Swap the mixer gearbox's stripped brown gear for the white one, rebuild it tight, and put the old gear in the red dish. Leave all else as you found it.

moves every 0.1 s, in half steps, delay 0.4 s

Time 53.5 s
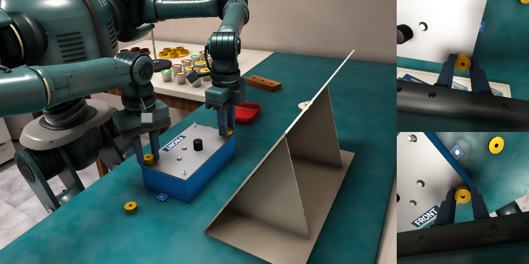C530 R466603408500600500420500440026e418537351 L513603435500600500549500587025e525537509

R500500500502388499500 L500500500500388500500
R500500500502388499500 L500500500500388500500
R500500500502386499500e500490500 L500500500500386500500
R500500500502386499500 L500500500500386500500
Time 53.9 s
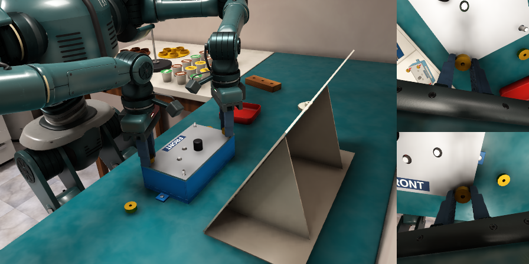C530 R466603408500600500491500400026e418536351 L513603435500600500469500595025e525537508

R500500500502388499500 L500500500500388500500
R500500500502388499500 L500500500498388501500
R500500500502388499500 L500500500498388501500
R500500500502388499500 L500500500500388500500
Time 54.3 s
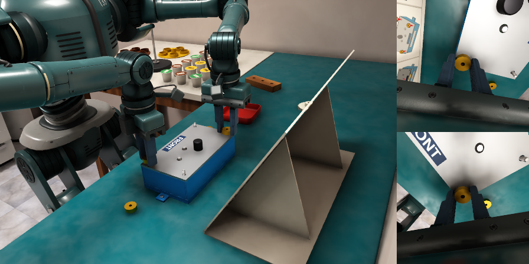C530 R466603408500600499568499426026e418535352 L513603435500600500408500540025e524538508

R500500500502388499500e498492499 L500500500500388500500
R500500500502388499500 L500500500500388500500e501496502
R500500500502386499500 L500500500500386500500
R500500500502386499500 L500500500500386500500
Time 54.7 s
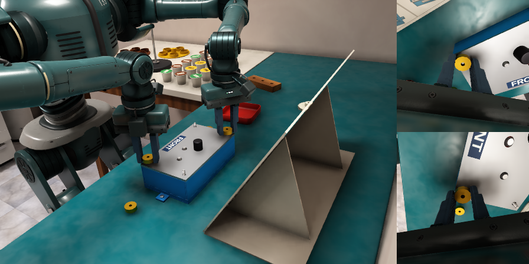C530 R466603408500600499600500500026e418534352 L513603435500600500408500460025e525538509

R500500500502388499500 L500500500500388500500
R500500500501388498500 L500500500500388500500
R500500500501388498500e498492499 L500500500500388500500
R500500500502388499500 L500500500500388500500
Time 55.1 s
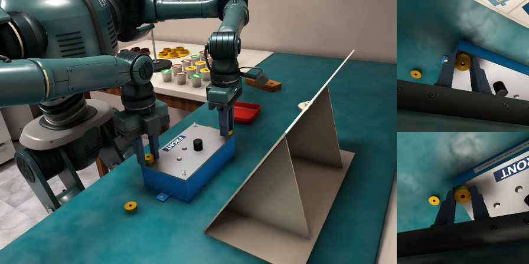C530 R466603408500600500567500574026e418533352 L513603435500600500469500405025e525538509

R500500500502390499500 L500500500500390500500
R500500500502410499500 L500500500500410500500e501496502
R500500500502436499500 L500500500500436500500
R500500500502464499500 L500500500500466500500
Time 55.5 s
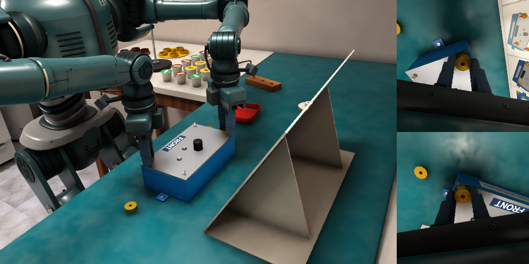C530 R466603408500600500491500600026e419532352 L513603435500600500549500413025e524540509

L500500500500488500500
hold
hold
hold
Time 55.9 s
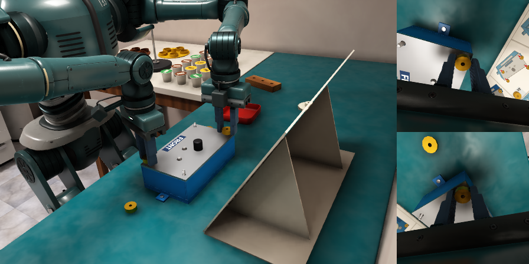C530 R466603408500600500437500577026e419532352 L513603435500600500589500454025e524539509

hold
hold
L500502500
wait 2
R500500500500524500510 L500502500500522500510
R500500500500550500508 L500502500500550500508
R500500500501578502500e500498500 L500500500500578500500
R500500500501600502500 L500500500500600500500
R500500500498610501500 L500500500500610500500
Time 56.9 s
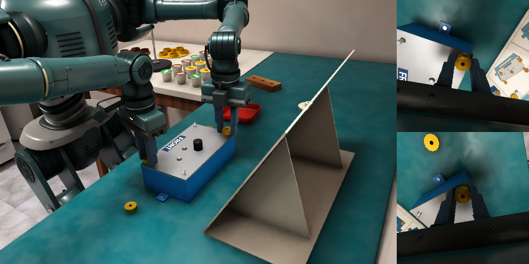C530 R466603408500600500436500577026e418532352 L513603435500600500589500455026e524539509

R500500500498612501500 L500500500500612500500
R500500500500612500500e498500499 L500500500500612500500
R500500500501612502500 L500500500500612500500
R500500500501612502500 L500500500500612500500
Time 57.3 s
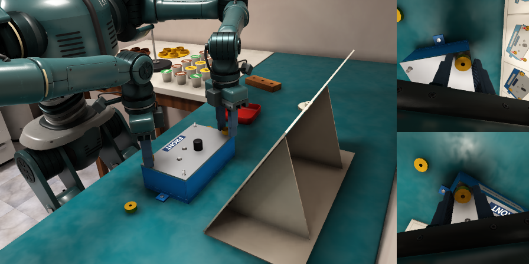C530 R466603408500600500494500600034e418532352 L513603435500600500546500411033e524539509

R500500500500612500500 L500500500500612500500e501492502
R500500500498614501500 L500500500500614500500
R500500500499614502500 L499500498500614500500
R500500500501612502500e498498499 L500500500500612500500
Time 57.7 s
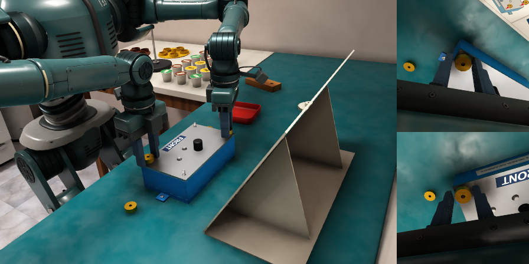C530 R466603408500600500569500572034e418533352 L513603436500600500466500406033e524539509

R500500500500612500500 L500500500500612500500
R500498500498612501500 L500500500500612500500e500492500
R500500500499612502500 L500500500500612500500
R500502500499612502500 L500500500500612500500
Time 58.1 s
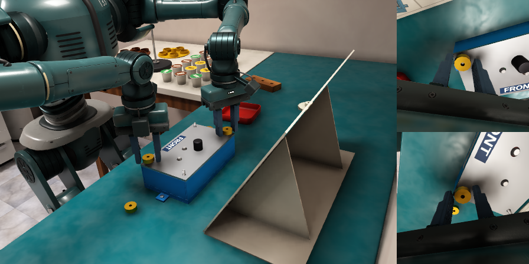C530 R466603408500600500599500486034e418534352 L513603435500600500404500473033e525539509

R500502500498612501500 L500502500500612500500
R500498500500612500500 L502500499500612500500
R500498500500612500500 L500500500500612500500
R500500500498612501500 L500500500500612500500
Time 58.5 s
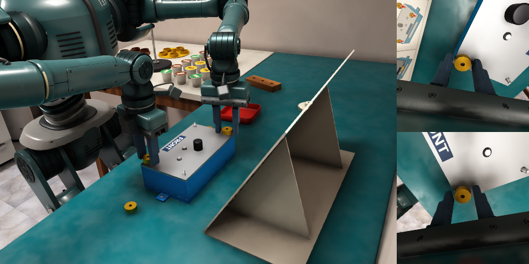C530 R466603408500600500565500424034e418534352 L513603435500600500410500543033e525538509

R500502500499612502500e502502501 L500500500500612500500
R500500500501612502500 L500500500502612499500
R500500500500614500500 L500500500502614499500
R498500501498614501500e499502498 L500500500500614500500
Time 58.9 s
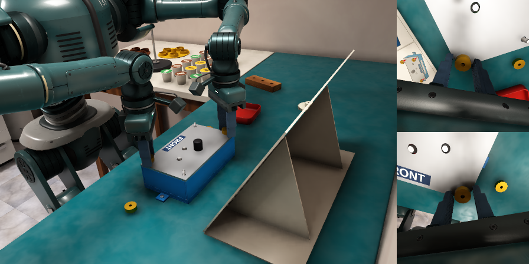C530 R466602408500600500488500401034e418536351 L513603435500600500471500596033e525538509

R500500500499612502500 L500500500500612500500e502492499
R501500502499612502500 L500500500500612500500
R500500500500608500500 L500500500500608500500
R500500500500588500500 L500500500500588500500
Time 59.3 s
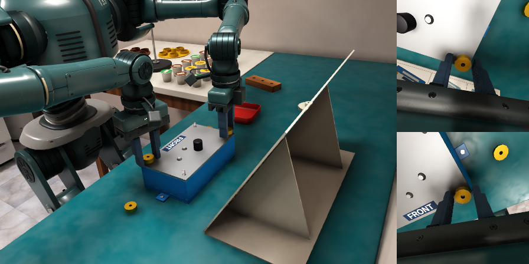C530 R466603408500600500418501443034e417537351 L513603435500600500552500585033e524538508

R500500500500560500488 L500500500500562500488
R500500500500512500500e502492501 L500500500500512500500
R500500500500464500500 L500500500500464500500
R500500500500424500500 L500500500500424500500
